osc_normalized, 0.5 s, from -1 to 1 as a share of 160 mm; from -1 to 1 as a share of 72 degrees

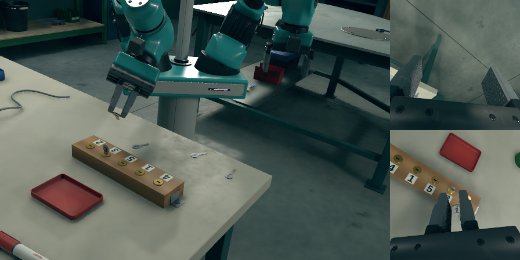R 749 -272 971, 61 -37 -70, -16 -92 35, 16. L 551 170 1007, 0 0 -100, 27 96 0, 94. Camera 1447 -294 1289, -86 23 -45, 20 97 12

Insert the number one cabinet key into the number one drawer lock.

[0.412, 0.205, 0.003, -0.115, -0.294, -0.128, 0.81, 0.000, 0.000, 0.000, 0.000, 0.000, 0.000, -1.00]
